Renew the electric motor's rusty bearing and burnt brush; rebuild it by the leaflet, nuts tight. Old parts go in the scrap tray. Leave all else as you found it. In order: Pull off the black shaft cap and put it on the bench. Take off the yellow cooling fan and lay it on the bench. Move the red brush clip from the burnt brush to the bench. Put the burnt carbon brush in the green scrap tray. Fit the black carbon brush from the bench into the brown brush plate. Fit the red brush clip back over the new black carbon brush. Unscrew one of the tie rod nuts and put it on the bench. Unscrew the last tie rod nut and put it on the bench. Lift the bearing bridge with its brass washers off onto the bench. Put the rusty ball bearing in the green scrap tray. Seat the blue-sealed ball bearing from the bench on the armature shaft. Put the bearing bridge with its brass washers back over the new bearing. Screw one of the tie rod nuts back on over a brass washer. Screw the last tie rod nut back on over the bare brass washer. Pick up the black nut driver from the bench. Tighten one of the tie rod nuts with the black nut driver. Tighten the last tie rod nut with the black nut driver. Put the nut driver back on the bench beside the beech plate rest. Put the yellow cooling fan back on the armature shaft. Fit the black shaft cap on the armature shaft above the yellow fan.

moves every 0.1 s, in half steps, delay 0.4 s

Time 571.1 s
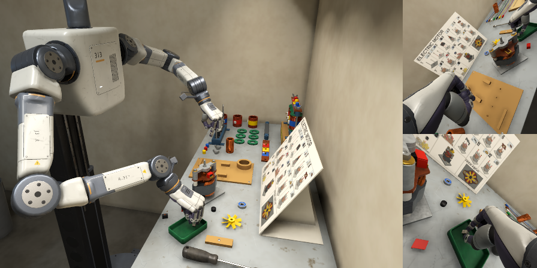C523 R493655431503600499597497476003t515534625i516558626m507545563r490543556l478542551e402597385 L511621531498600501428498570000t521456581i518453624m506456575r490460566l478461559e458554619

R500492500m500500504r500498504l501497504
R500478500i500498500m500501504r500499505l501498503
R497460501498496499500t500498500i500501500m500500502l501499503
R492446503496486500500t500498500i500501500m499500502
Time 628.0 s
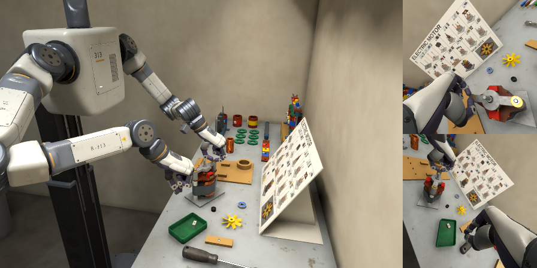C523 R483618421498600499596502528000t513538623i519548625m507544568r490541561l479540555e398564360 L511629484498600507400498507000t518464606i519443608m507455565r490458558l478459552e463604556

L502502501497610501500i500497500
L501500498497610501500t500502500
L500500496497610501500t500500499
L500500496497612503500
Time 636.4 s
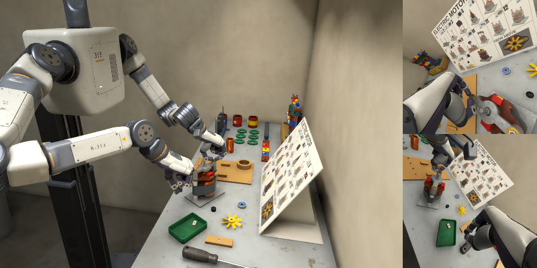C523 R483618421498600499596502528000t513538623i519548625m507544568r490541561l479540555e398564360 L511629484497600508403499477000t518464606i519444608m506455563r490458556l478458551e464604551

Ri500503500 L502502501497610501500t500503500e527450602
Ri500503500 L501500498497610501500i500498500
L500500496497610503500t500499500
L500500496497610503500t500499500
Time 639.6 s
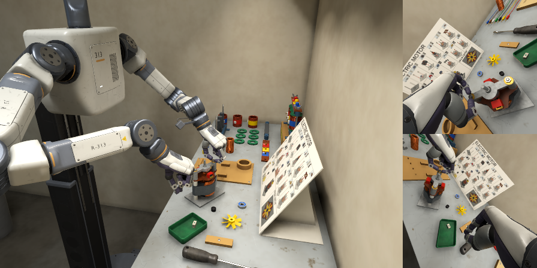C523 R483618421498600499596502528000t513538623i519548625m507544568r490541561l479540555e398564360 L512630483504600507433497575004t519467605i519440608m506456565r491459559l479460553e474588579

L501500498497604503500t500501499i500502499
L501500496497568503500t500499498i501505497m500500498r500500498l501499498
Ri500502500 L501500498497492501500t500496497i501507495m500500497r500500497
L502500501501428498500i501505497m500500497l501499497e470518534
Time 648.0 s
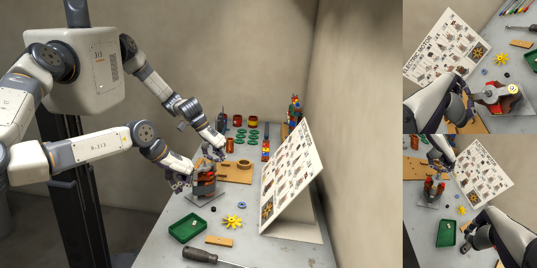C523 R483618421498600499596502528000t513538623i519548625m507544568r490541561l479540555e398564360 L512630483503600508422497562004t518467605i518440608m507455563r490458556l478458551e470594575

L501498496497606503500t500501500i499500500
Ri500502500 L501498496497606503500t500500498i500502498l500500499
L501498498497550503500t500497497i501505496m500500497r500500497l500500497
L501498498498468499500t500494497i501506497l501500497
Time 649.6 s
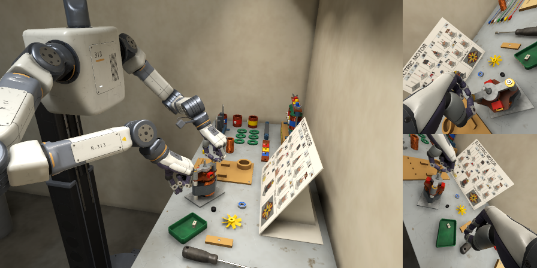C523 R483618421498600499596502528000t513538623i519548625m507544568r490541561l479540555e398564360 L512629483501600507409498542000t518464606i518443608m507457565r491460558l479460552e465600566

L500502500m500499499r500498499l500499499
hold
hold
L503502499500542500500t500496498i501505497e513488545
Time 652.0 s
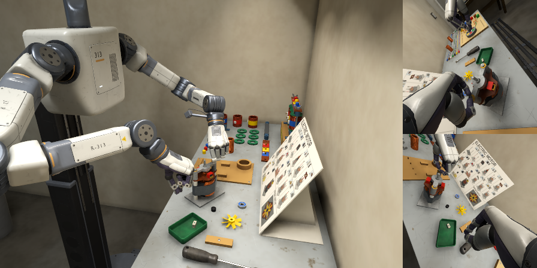C523 R483618421498600499596502528000t513538623i519548625m507544568r490541561l479540555e398564360 L512629483505600503479498598000t517464606i519443608m506457569r490460561l479461556e475586581

L499502502503388499500
L499502502505390498500
L497502501505392498500m500499498r499499499l500499499e483528393
Ri500502500 L497500501503424499500
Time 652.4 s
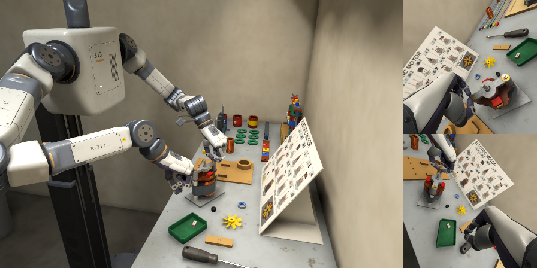C523 R483618421498600499596502528000t513538623i519548625m507544568r490541561l479540555e398564360 L512629483502600506417498555000t517464606i519443608m506457566r491460558l479460553e467598570

L498500499502466501500
L500498500502492501500m500499500r500499499l500499499e506496489
L500496500
L500494500
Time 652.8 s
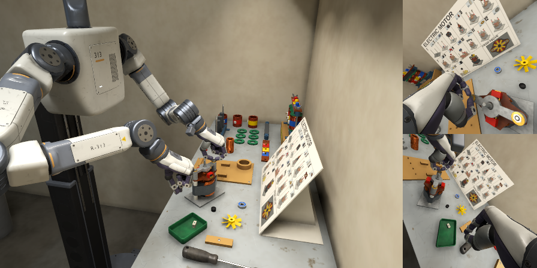C523 R483618421498600499596502528000t513538623i519548625m507544568r490541561l479540555e398564360 L511629484498600508401499484000t517464606i519444608m506456563r490459557l479459552e462605551

L501492498t501493497i501506497r500499499
L501492498
hold
Li500503499
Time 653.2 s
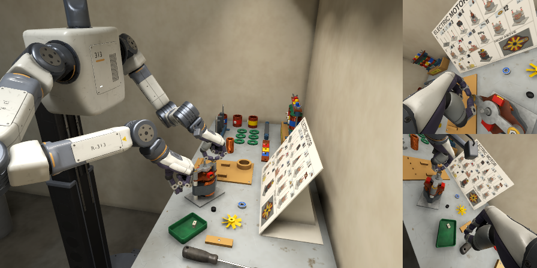C523 R483618421498600499596502528000t513538623i519548625m507544568r490541561l479540555e398564360 L511629484497600508403499476000t518464606i519444608m506455563r490458556l478458551e463604550

Lt499501502i499499502m500501505r500501505l501502504
Ri500503500 Lt499498502i499501502m500501511r500503511l501503509
Ri500503500 Lr500502510
Lt500499500i500501500
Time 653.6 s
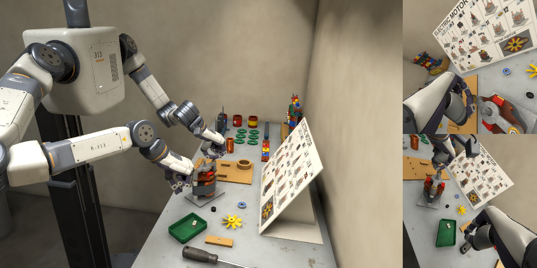C523 R483618421498600499596502528000t513538623i519548625m507544568r490541561l479540555e398564360 L511627484497600508403499477000t518460604i520448606m506455563r490457555l478458551e464604549

Lt500501499i500500499m500500502
Ri500502500 L500504500t500504499i499496499
L500506500498522499500t500506500i499493500
L500506500496562499500t500506500i499492500
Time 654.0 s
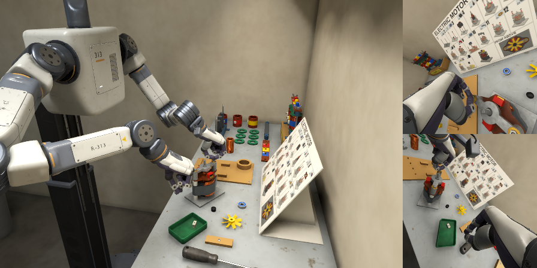C523 R483618421498600499596502528000t513538623i519548625m507544568r490541561l479540555e398564360 L511627484497600508403499477000t517460607i519447608m506456573r490460566l479461560e464604549

L501504503497596497500
L499504502498608499500t500503500e525460610
L500504500500608500500t500503501
L501502496499610502500t500501500
L501502496497612501500
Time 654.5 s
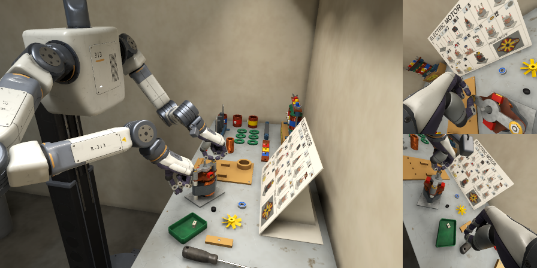C523 R483618421498600499596502528000t513538623i519548625m507544568r490541561l479540555e398564360 L512628483500600507400499504002t517465606i518440608m506457574r490460566l479461560e464602561

Ri500503500 L501500498497612501500
Ri500503500 L501498498497608501500t500495500i500505500
L501498498497604501500e554432510
L501498496497602501500
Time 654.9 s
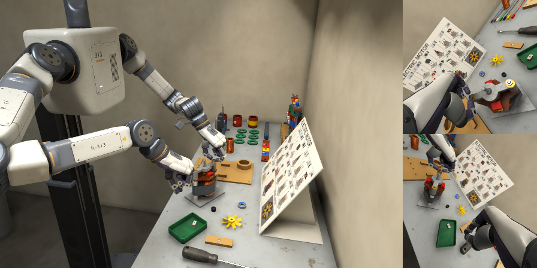C523 R483618421498600499596502528000t513538623i519548625m507544568r490541561l479540555e398564360 L512629483505600506430499572005t517468606i518439607m506457574r490460566l479461560e471591578

Ri500502500 L501498496497602501500t500503500i500501500
L500498496497580501500t500501499i500503498r500500499l500500499
L501500498499508502500t501499498i501503498m500500497r500500497l500500498
R500500500 L499500502501438503500t501496498i501504498l500500497e473520526
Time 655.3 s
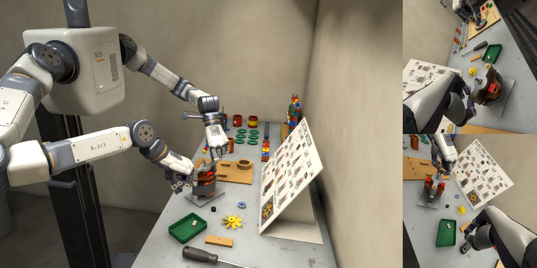C523 R483618421498600499596502528000t513538623i519548625m507544568r490541561l479540555e398564360 L512629483507600501497499600000t517464606i518442608m506457574r490460566l479461560e481578581

L498500506500404500500t500497499m500500497r500500497e455538534
L499500504498400499500m500500497r500500497l501499497
L499502504500396500500t501496499i501505498m500500497r500500497
L499502502500392500500m500500497r500500497l501499498
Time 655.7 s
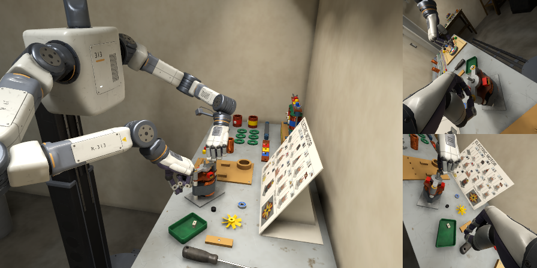C523 R483618421498600499596502528000t513538623i519548625m507544568r490541561l479540555e398564360 L512629482507600499527499596000t518465605i519444607m506457572r490460564l479461558e483578580

Ri500503500 L499502502501390498500t501495498i501507497m500500497r500500497l500500498
Ri500503500 L499502502501388498500m500500497l500500498
L499502502500388500500m500500497r500499498l500500498
L497502501500388500500r500499498l500499498
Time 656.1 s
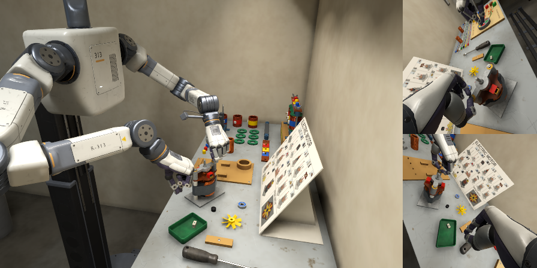C523 R483618421498600499596502528000t513538623i519548625m507544568r490541561l479540555e398564360 L512629483506600503458499591000t517464606i519443607m506457569r490460561l479460555e474587581

Ri500502500 L497502501502390501500m500499498
L497502501503394499500
L498500499503426499500r499499499l500499499
hold
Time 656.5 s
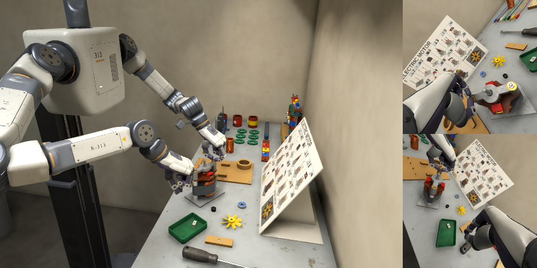C523 R483618421498600499596502528000t513538623i519548625m507544568r490541561l479540555e398564360 L512629483502600506407500536000t518465606i519444608m506457565r490459558l479460553e466600566

L500498500
L500496500m500499499r500498499
L500494500t501496498i501504497
L500492500i501504497
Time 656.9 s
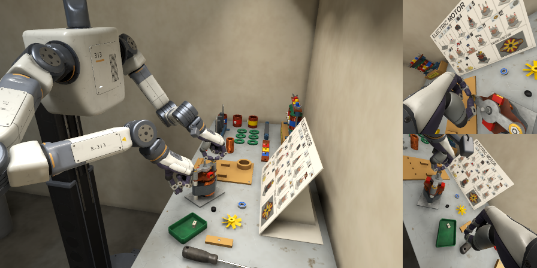C523 R483618421498600499596502528000t513538623i519548625m507544568r490541561l479540555e398564360 L511629484499600506403500477000t517465606i519444608m506456563r490458557l478458551e462605551

Lt501495498i501505497
Ri500503500 Lt500496499i500502500
Ri500503500 L500500500t500497499i500502500
Lt499498502i499501502m500502512r500503510l501503509
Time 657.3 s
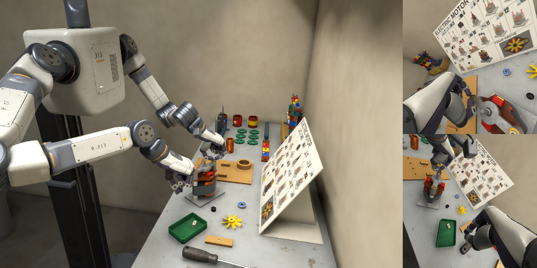C523 R483618421498600499596502528000t513538623i519548625m507544568r490541561l479540555e398564360 L511628484499600507403500477000t518465606i519445607m506455563r490457556l478458551e463605550

Lt499498502
Ri500502500 Lt500497501i500501501
Lt500497500i500501500m500500502r500500502l500500502
L500502500t500500499i500499500m500500501r500500501
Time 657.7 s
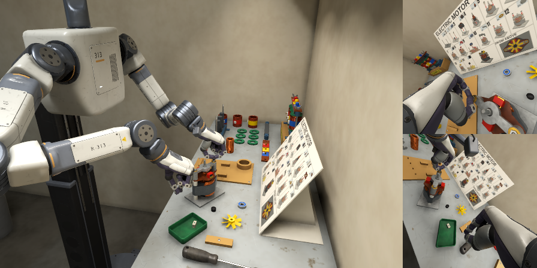C523 R483618421498600499596502528000t513538623i519548625m507544568r490541561l479540555e398564360 L511627484499600507403500477000t518460605i519448606m506456565r490458558l478459552e463605550

L500506500500510500500t500505500i499494500
L500506500500546500500t500508500i499492500
L500504500500584500500t500507500i499493500
L500504500499604502500t500506500e523464607
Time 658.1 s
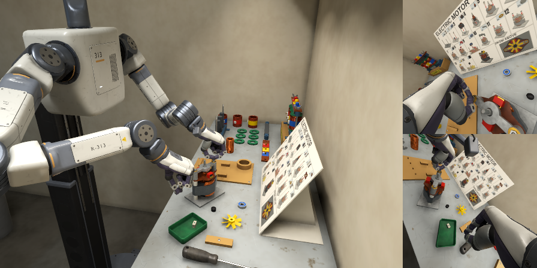C523 R483618421498600499596502528000t513538623i519548625m507544568r490541561l479540555e398564360 L511627484499600507403500477000t517460607i519447608m507457574r490460565l479461559e463605550

L500504500499608502500
L503502499498610499500t500501500
L501502496498610499500t500499500
Ri500503500 L501500496497612501500
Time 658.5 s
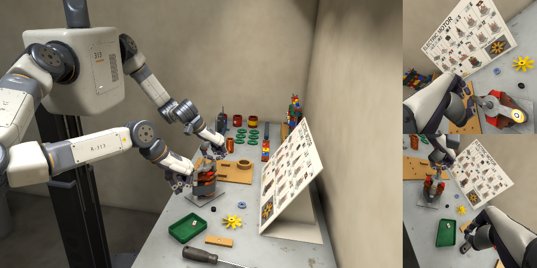C523 R483618421498600499596502528000t513538623i519548625m507544568r490541561l479540555e398564360 L511629483502600507403500524004t517467606i518439608m507457574r490460566l479461559e465601564

Ri500503500 L501498498497610501500t500495500i501505500
L503498499497606501500
L501498498497602501500i501505500e553442496
Ri500502500 L501500498499602502500t500502500i500501499
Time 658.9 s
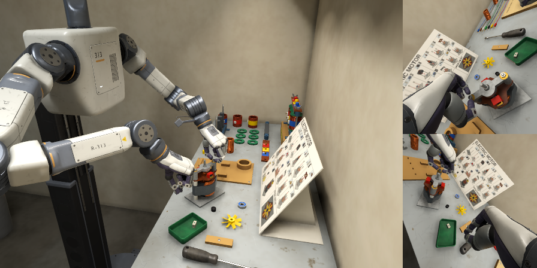C523 R483618421498600499596502528000t513538623i519548625m507544568r490541561l479540555e398564360 L511629483506600505447499585005t517468606i518439608m507457574r490460566l479461559e472589580

L501500498499598502500t500500499i500503498m500500499r500500499
L501498496497540501500t501498497i501505496m500500497r500500497l500500498
L501498498498462499500t501495497i501506496l501500497
L499500504500410500500t500497499i500502499m500500497r500500497e451540533
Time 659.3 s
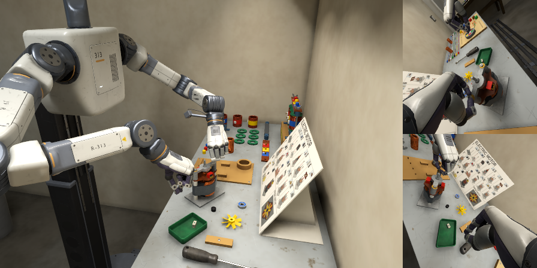C523 R483618421498600499596502528000t513538623i519548625m507544568r490541561l479540555e398564360 L512629483507600500516499599000t518464607i519442609m507457574r490460566l479461559e482578580

L498500506500398500500t500496499i500504499m500500497r500500497l501499497e440558522
L499500504500394500500t501496498m500500497
L499502502500392500500t501495498i501507497m500500497r500500497l500500498
L499502502500390500500m500500497r500500497l500500498
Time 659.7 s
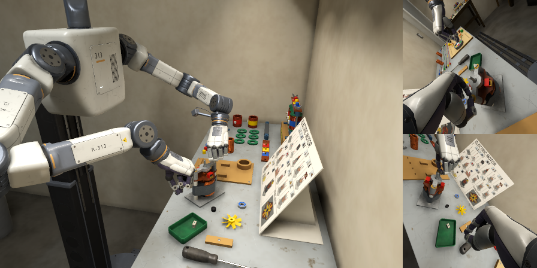C523 R483618421498600499596502528000t513538623i519548625m507544568r490541561l479540555e398564360 L512629482507600500508499600000t518465605i519444607m507457571r490460563l479461557e481579581

L499502504500388500500m500500497l500500498
Ri500503500 L499502504501388498500m500500497r500499498l500499498
Ri500503500 L499502502501390498500m500500497r500499498l500499498
L497502501501388498500m500499498
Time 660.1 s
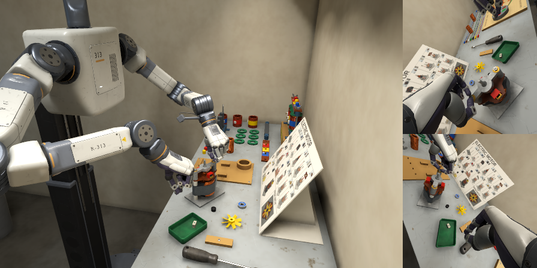C523 R483618421498600499596502528000t513538623i519548625m507544568r490541561l479540555e398564360 L512629483505600505439499579000t518464606i518443608m507457568r490460560l479461554e471591579

L497502501502388501500e477536386
Rt501503499i500502500 L497502501502416501500m500499499r499499499l500499499e493514416
L498500499502458501500
L500498500
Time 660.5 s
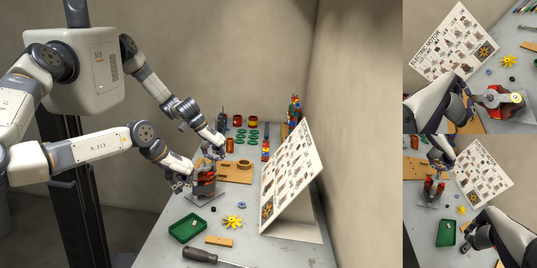C523 R483618421498600499596502528000t513538623i519548625m507544568r490541561l479540555e398564360 L511629483501600506401500514000t518464606i518444608m507456564r490459557l478459552e463603561

L500496500
L500494500t500496498i501506497r500499499
L498492499i501505497m500499500
L498492499
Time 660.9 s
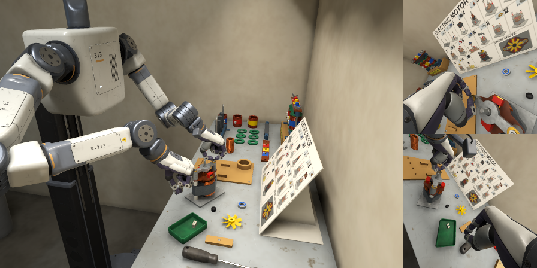C523 R483618421498600499596502528000t513538623i519548625m507544568r490541561l479540555e398564360 L511628484498600506403500476000t518464606i518444608m507456563r490458556l478458551e462605550

Lt500494498i501506497r500499500
Ri500503500 Lt501496499i501503499
Ri500503500 Lt500498502i500501502m499502511r500503511l501503509
Lt500498502
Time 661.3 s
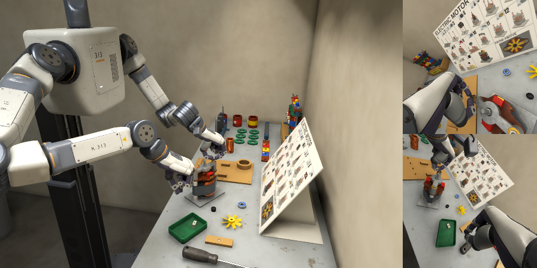C523 R483618421498600499596502528000t513538623i519548625m507544568r490541561l479540555e398564360 L511627483498600506403500477000t518462605i519448606m507455563r490457556l478458551e463605550

Lt500497501r500502508
Ri500502500 Lt500500499m500500502l500500502
L500502500t500502499i500499499m500499501
L500506500500502500500t500505499i499495499
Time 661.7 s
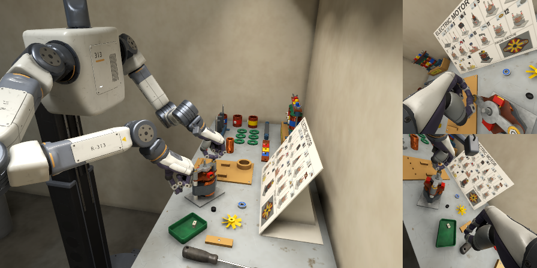C523 R483618421498600499596502528000t513538623i519548625m507544568r490541561l479540555e398564360 L511627484498600507403500477000t518460606i519448608m506457571r490460564l479461557e463605550

L502506501500534500500t500506500i499492500
L502504501500574500500i499492500
L502502501500600500500e522468605
L502502501500610500500
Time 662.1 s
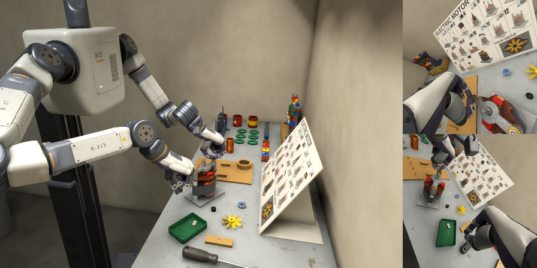C523 R483618421498600499596502528000t513538623i519548625m507544568r490541561l479540555e398564360 L511628483498600506403500477000t517462606i519446608m506456574r490460566l479461559e462605550

L503502499498610499500t500501500
L501502496497612501500
L501500496497610501500
Ri500503500 L501500498497610501500t500497500i500503500
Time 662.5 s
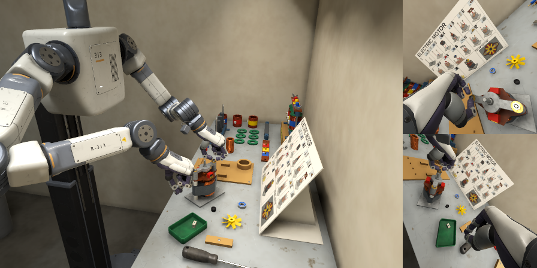C523 R483618421498600499596502528000t513538623i519548625m507544568r490541561l479540555e398564360 L511629483502600508407499537004t517466606i518439608m506456574r490460566l479461559e466599567

Ri500503500 L501498498497606501500t500495500i500505500
L501498498497602501500e554436505
L503498497497600501500t500499500i500505500
Ri500502500 L503498497497604501500t500502499i500501499
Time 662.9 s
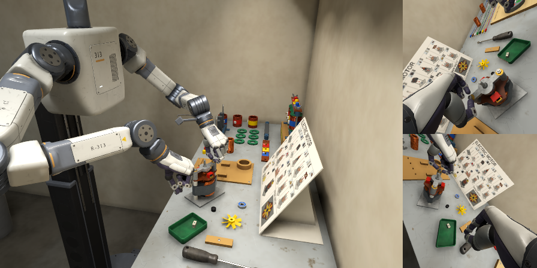C523 R483618421498600499596502528000t513538623i519548625m507544568r490541561l479540555e398564360 L511629483506600504459499591004t517467606i518439608m506456574r490460566l479461559e474587581

L501498496497560501500t501500498i501503497m500500499r500499499l500499499
L501498498498482499500t501496497i501505496m500500497r500500497l501500497
L499500502500420500500t501496498i501504498r500500497l501499497e456536530
L497500503500398500500t500497500i500503500m500500497r500500497e441556525
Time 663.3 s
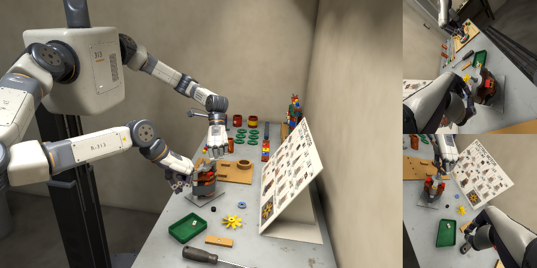C523 R483618421498600499596502528000t513538623i519548625m507544568r490541561l479540555e398564360 L512629482507600499528499596000t517465606i518442609m506456574r490460566l479461559e484577579

L497500503500394500500t500497499m500500497r500500497l500500498
L499502502500390500500t501497499i501505498m500500497r500500497l500500498
L499502502500388500500t501496498i501507497m500500497l500500498
L499502502500388500500t501495498m500500497r500499497l501499498
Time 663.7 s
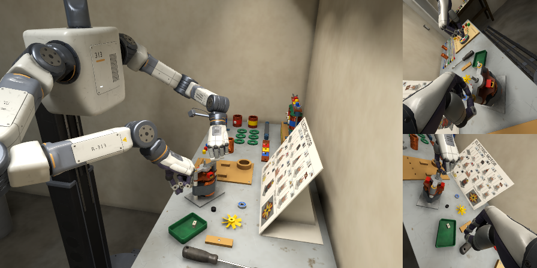C523 R483618421498600499596502528000t513538623i519548625m507544568r490541561l479540555e398564360 L512629482507600501495500600000t517464605i519443607m506456571r490460563l479460556e478582581

Ri500503500 L499502502501388498500m500500497l501499498
Ri500503500 L499502502501390498500m500500497r500499498l500499498
L499502502503388499500m500500497r500499498
L497502501502388501500
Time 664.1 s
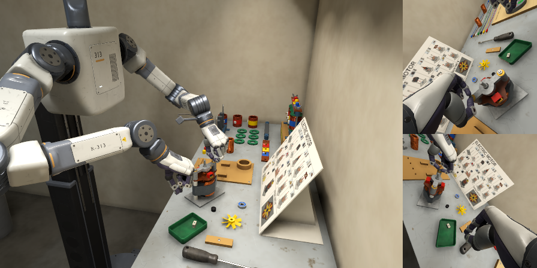C523 R483618421498600499596502528000t513538623i519548625m507544568r490541561l479540555e398564360 L512629483504600505427499568000t518464606i519444608m506456567r490460560l479460554e469594576

Ri500502500 L497502501502408501500i501506496m500499499l500499499e492518409
L498500499503450499500m500499499r499499499
L500498500503484499500
L499496502i501505497r500499499
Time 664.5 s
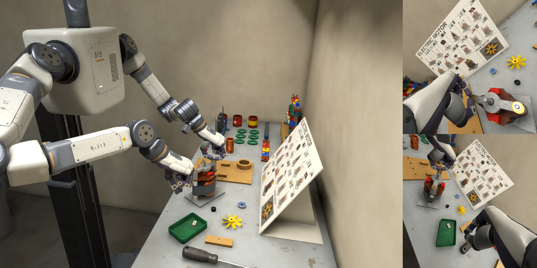C523 R483618421498600499596502528000t513538623i519548625m507544568r490541561l479540555e398564360 L511629484500600506400500498000t518464606i519444608m506456563r490459557l478459552e462605556

L499494502t500497499i501503498
L500494500t500498499m500500502r500500501l501501501
L501494498m500501503r500500502
Lm500501503l500501502
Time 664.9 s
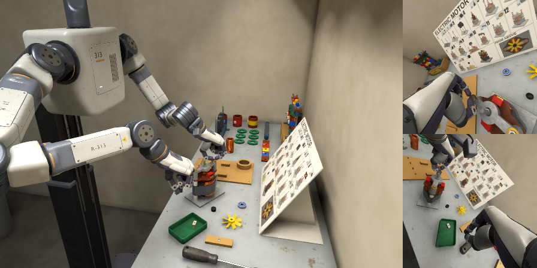C523 R483618421498600499596502528000t513538623i519548625m507544568r490541561l479540555e398564360 L511628484499600506403500476000t518465606i519444608m506455563r490458556l478458551e462605550

Ri500503500 Lr500500502
Ri500503500
hold
hold
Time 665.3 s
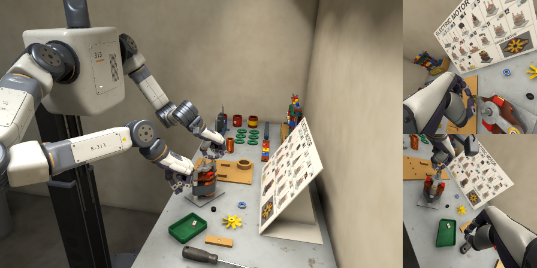C523 R483618421498600499596502528000t513538623i519548625m507544568r490541561l479540555e398564360 L511627483499600507403500476000t518465606i519444607m506456565r490458558l479459552e463605550

Ri500502500 L498492499
L496482500
L483474504
L469476509500502500500
L450482513500504500500
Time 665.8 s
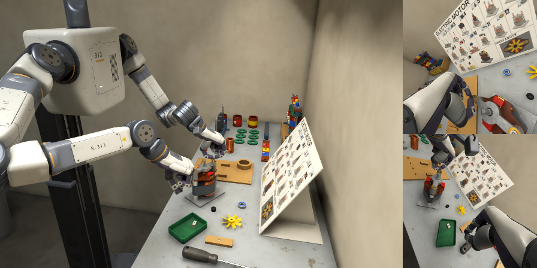C523 R483618421498600499596502528000t513538623i519548625m507544568r490541561l479540555e398564360 L511627484498600507403500476000t518465606i519444607m506456566r490458559l478459553e463605550

L433492518500506500500e438532504
L426510521500508500500e417540509
L424530520502510501500t500497499m500500501l501500501
Ri500503500 L438554517502510501500l501500500
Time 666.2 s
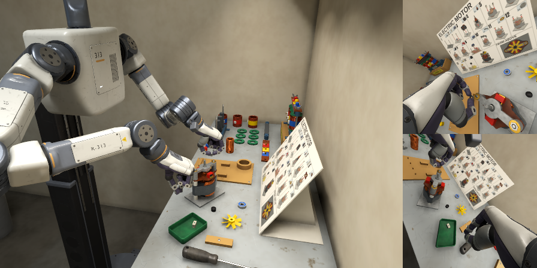C523 R483618421498600499596502528000t513538623i519548625m507544568r490541561l479540555e398564360 L507622485499600507403500477000t518465606i519444607m506456566r490458559l478459553e461605551

Ri500503500 L455576513500508500500
L471588508500506500500
L481590506500504500500
Ri500502500 L489586502500504500500e477500526
